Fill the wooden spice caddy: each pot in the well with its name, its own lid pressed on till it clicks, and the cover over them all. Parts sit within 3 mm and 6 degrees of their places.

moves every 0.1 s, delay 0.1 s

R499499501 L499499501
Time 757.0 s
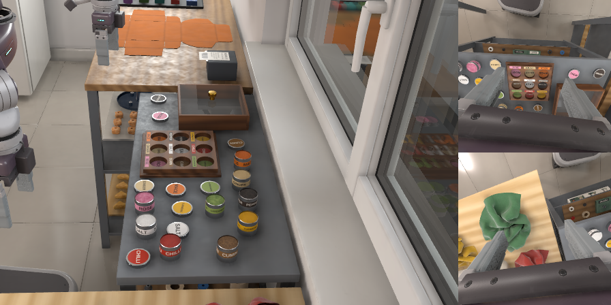C534 R409659435500600499505501600094e380544460 L424648579500600500506500600094e384533585

B504502502
B514506506
B526512512
B538517517
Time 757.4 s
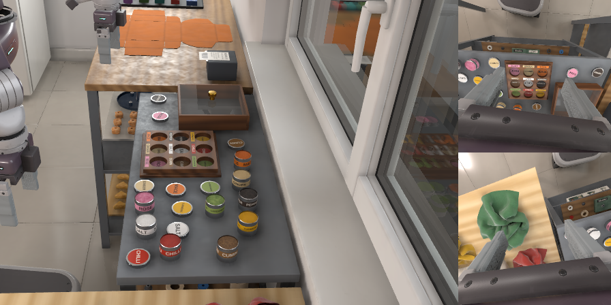C534 R415659438501600500503500600094e388544463 L427647583500600500504500600094e389533588

B548521522
B553524524
B555525525
B553524525
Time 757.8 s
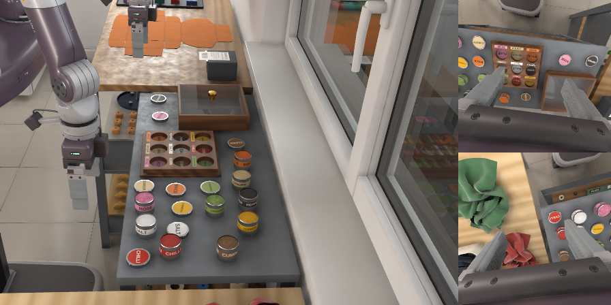C534 R446659454500600499496501600094e415544477 L449648599499600500497500600094e408534601

B547522522
B539518518
B527512513
B514506507
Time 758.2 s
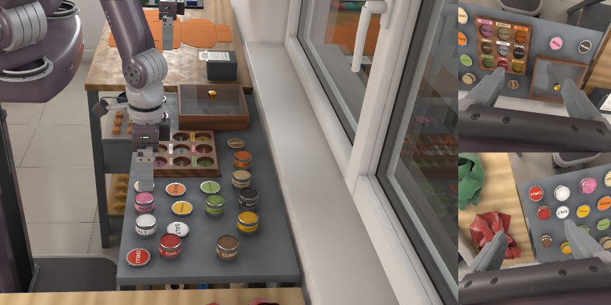C534 R469659468500600499491501600094e436544488 L463648613499600500492500600094e421533612

hold
hold
hold
hold
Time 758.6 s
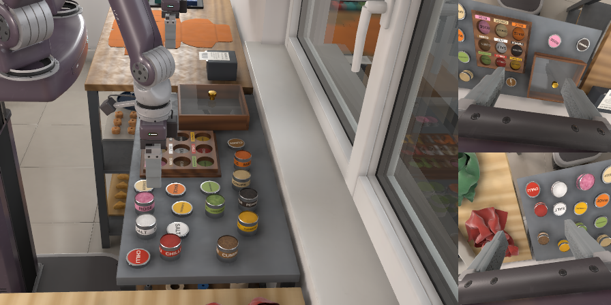C534 R468659468500600499491501600094e437544489 L462647613500600500492500600094e422533613

hold
hold
hold
hold
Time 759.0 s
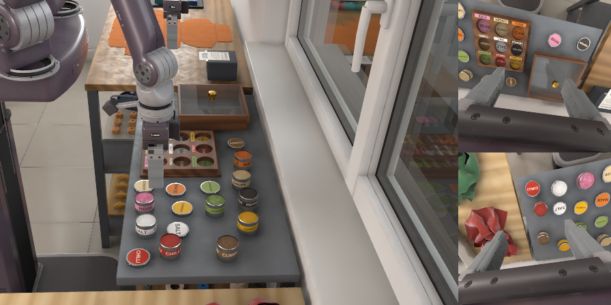C534 R470659468500600499491501600094e437544489 L464648614499600500492500600094e422533613

hold
hold
R500501501 L500501501
R500505501e500506500 L500506501e500506500
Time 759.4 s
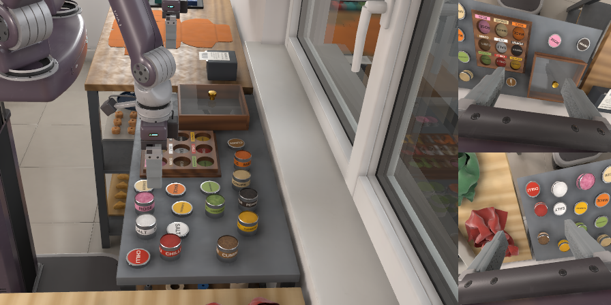C534 R469660468500600499491501600094e438544489 L463648613499600500492500600094e423534613

R499511501e499512500 L499512501e499513500
R498516501e499518501 L498517501e499518500
R498521500e501521500 L498521500e501521500
R499526500e503525498 L499526500e504524500
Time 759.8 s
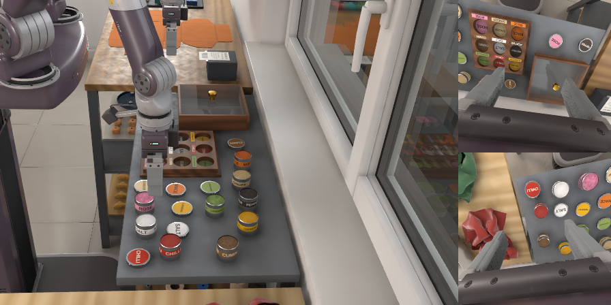C534 R469667468500600499491501600094e438551489 L463655614499600500492500600094e423541613

R499525501e502524499 L499525501e503523500
R499521501e500522500 L499522501e501522500
R499519501e500520500 L499519501e499520500
R498519501e500521500 L498519501e500520500
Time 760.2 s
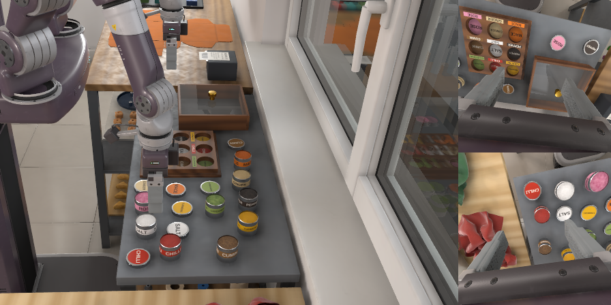C534 R469677468500600499491501600094e438561489 L463666614499600500492500600094e424551613

R499520501e500522500 L498521501e501521500
R499520500e500521500 L499520500e500521500
R499520500e501521500 L500520500e500522500
R499519500e500520500 L500520501e500521500
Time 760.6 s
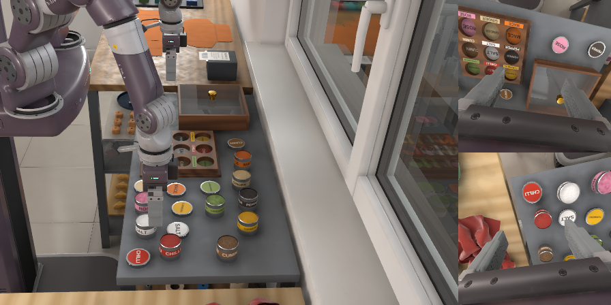C534 R469687468500600499491501600094e438570489 L463675613499600500492500600094e424560613

R499519501e500521500 L499520501e500521500
R499520501e500521500 L498520501e500521500
R499519501e500521500 L498519500e500520500
R499518501e500520501 L499518500e499520500
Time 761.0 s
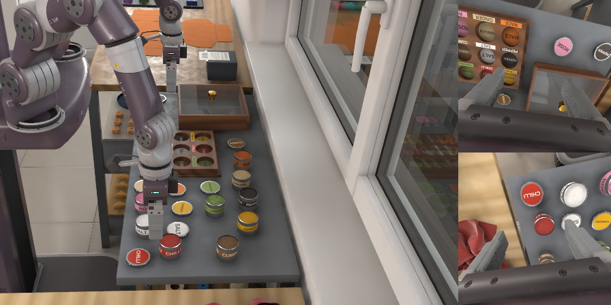C534 R469695468500600499491501600094e438579489 L463684614499600500492500600094e424569613

R499519501e500520500 L499519501e499521500
R499517500e499519501 L499518501e499520500
R499513500e497517502 L499514501e497517500
R499506500e498510502 L499507500e497510500
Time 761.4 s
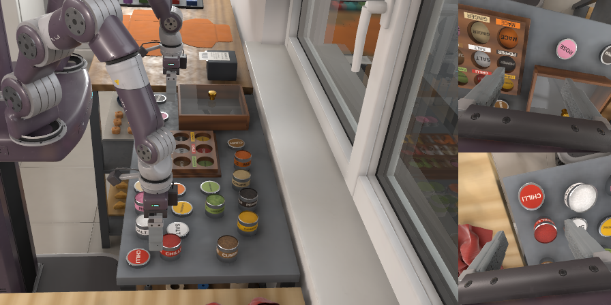C534 R469703468500600499491501600094e437587489 L463691614499600500492500600094e423577613

R499502501
hold
hold
hold
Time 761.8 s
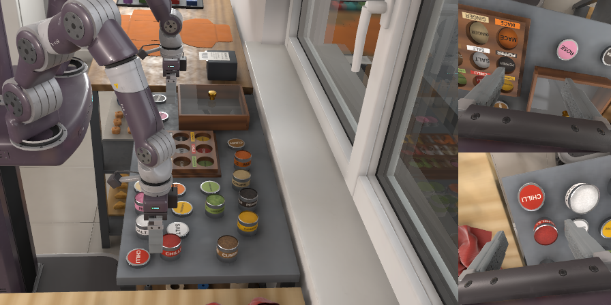C534 R469704468500600499491501600094e437588489 L463692613499600500492500600094e422578613

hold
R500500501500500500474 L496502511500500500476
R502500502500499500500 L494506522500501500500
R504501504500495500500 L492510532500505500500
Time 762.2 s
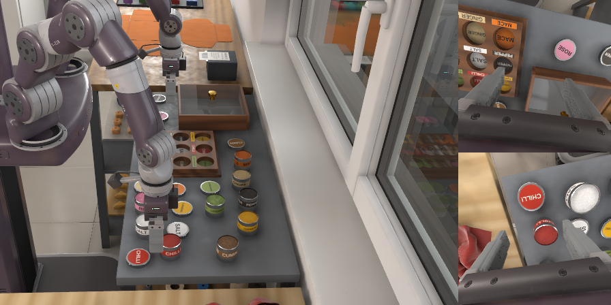C534 R470704469500600499490500600068e438589489 L462693618499600500492500600070e423578615

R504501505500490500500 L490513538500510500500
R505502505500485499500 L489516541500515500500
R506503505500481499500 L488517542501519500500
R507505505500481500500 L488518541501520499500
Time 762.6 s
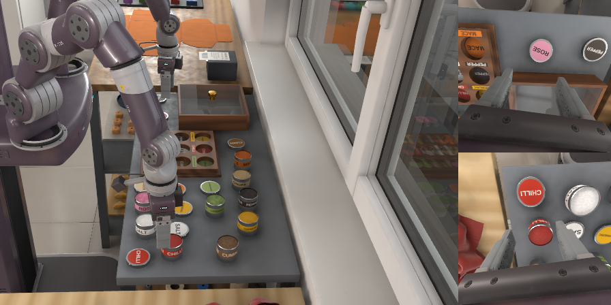C534 R472705471500600500469501595068e440590490 L458700634499600499513501599070e425581625

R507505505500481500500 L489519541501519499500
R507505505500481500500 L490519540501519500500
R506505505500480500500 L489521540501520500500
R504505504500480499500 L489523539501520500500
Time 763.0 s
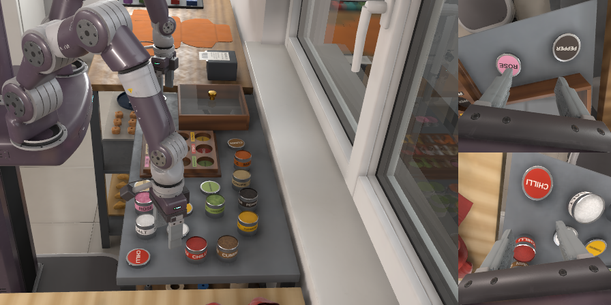C534 R476708473499600500443500582068e443592491 L453708651500600499541501591070e427588637

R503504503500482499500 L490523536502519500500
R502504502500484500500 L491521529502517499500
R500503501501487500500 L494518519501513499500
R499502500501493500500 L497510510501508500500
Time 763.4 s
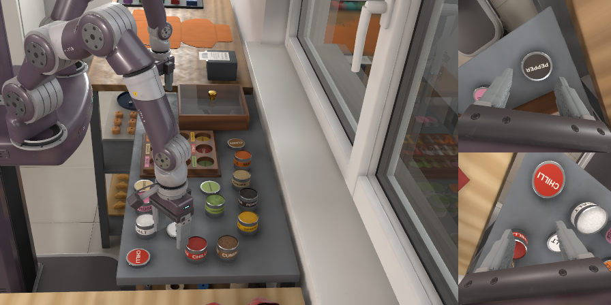C534 R477710474500600500425500566068e444594491 L450718663500600499562501578070e429595647

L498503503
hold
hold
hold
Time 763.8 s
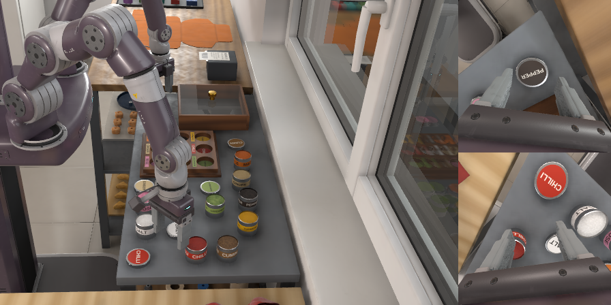C534 R477710474500600500423500564068e444594491 L450719664500600500564500577070e429596648

hold
hold
R499499500
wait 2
R507498500
R517496499
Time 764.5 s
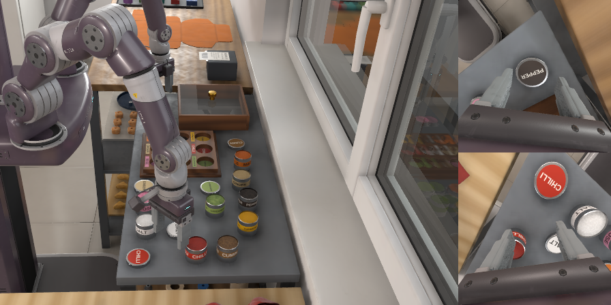C534 R478710474500600500424500564068e445594491 L450719664500600500564500577070e429596648

R527496498
R532496497500499499500
R528500498
R519504498
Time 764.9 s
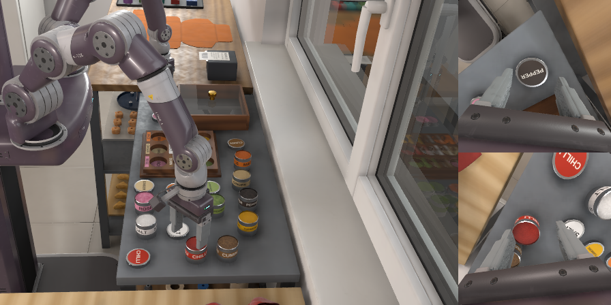C534 R490709473500600500423500564068e450598491 L450719664500600500564500577070e429596648

R509504499
hold
R499499500
hold
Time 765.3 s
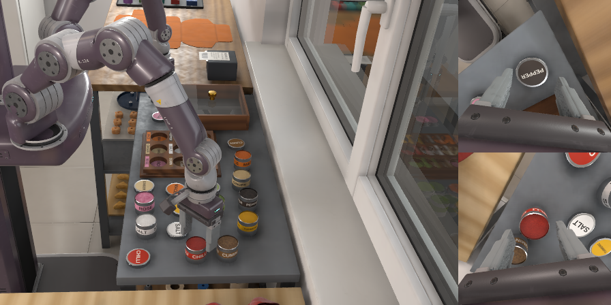C534 R493710473500600500423500564068e451600491 L450719664500600500564500577070e429596648

hold
R497502498
R495506497
R495509498
R497511499
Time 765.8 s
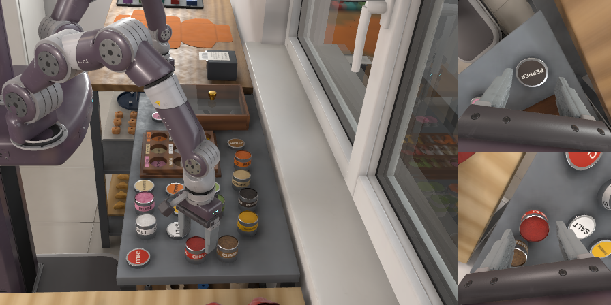C534 R492712472500600500423500564068e452601490 L450719664500600500564500577070e429596648

R499511499
R499508500
R499504500
hold
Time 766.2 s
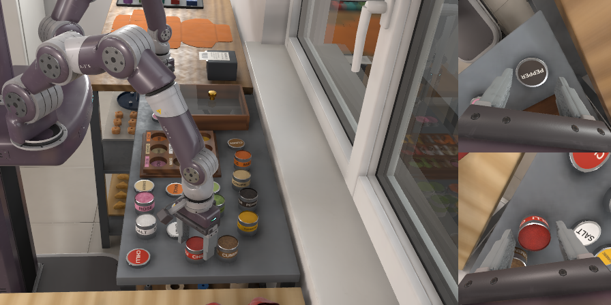C534 R491716472500600500423500564068e453604490 L450719664500600500564500577070e429596648

hold
hold
R499499500499500500460
R499499500500500500460
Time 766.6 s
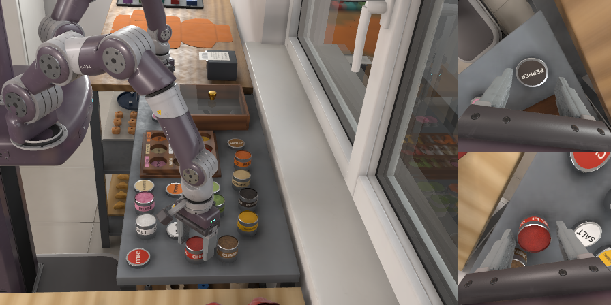C534 R491716472500600500423500564053e453604490 L450719664500600500564500577070e429596648

R499499500500500500460
R499499500500500500490
R500492501500500500490
R500479504500500500490
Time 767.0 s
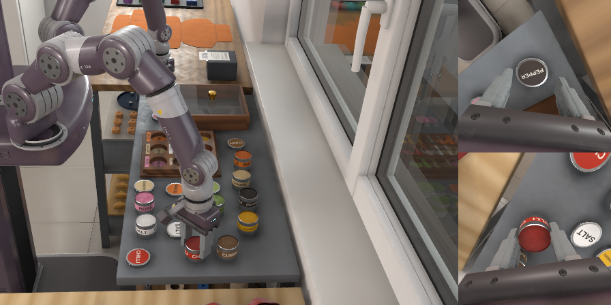C534 R491715472500600500423500564049e453603490 L450719664500600500564500577070e429596648

R499471514
R499469529
R500472542
R500479548
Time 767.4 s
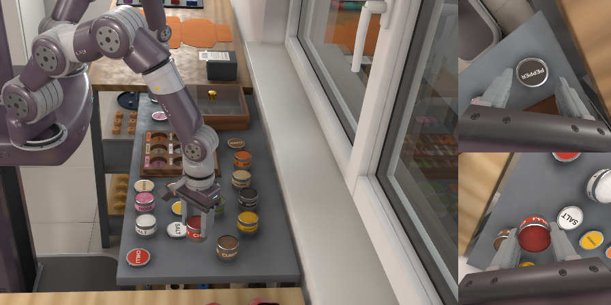C534 R491703483501600499423501564049e448593498 L449719664500600500564500577070e429596648

R500485551
R500489552
R500491553
R500493553
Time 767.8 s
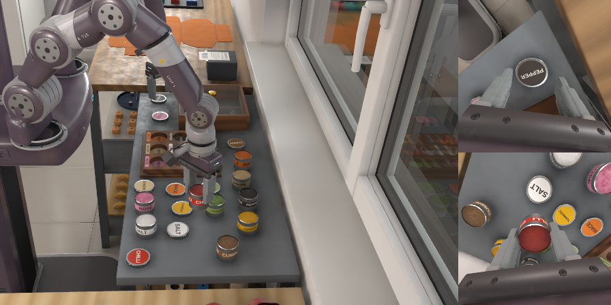C534 R491698505500600499423501564049e446588511 L450719664500600500564500577070e429596648

R500495552
R500496553
R500497553
R500497554
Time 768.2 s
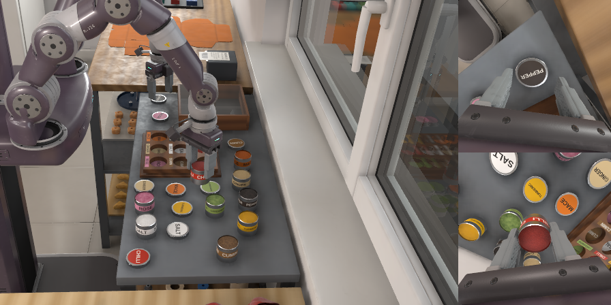C534 R491696528500600499423501564049e445588523 L450719664500600500564500577070e429596648

R500498554
R500500553
R500501552
R501501553501500500500
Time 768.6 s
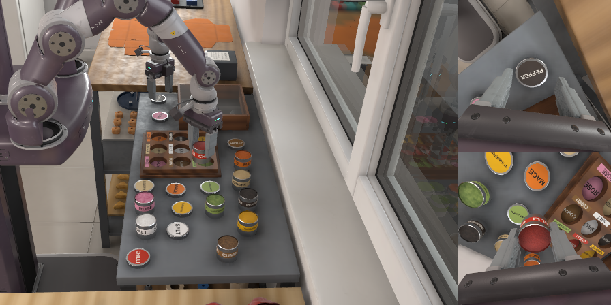C534 R491696551500600499423501564049e445590535 L450719664500600500564500577070e429596648

R500503553
R500505552
R500506547501500500500
R500508539
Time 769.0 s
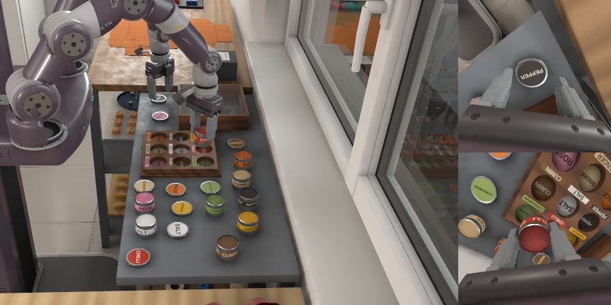C534 R491698573500600499423501564049e446596547 L450719664500600500564500577070e429596648

R500507526
R499504511
hold
R499499499
